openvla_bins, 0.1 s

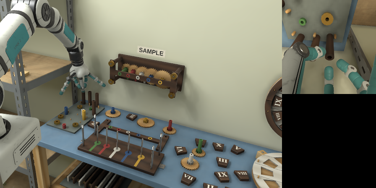R -319 -34 1375, 2 81 59, -30 -56 77, 29, tips 0 -23 147, 113 -36 129, 13 18 147, -13 18 147, -113 -36 129. Base. Camera 688, 6 -90 -43

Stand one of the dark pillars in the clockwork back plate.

128 133 132 128 128 128 46 128 129 128 128 128 128 128 127 128 128 127 128 128 128 128 128 128 128
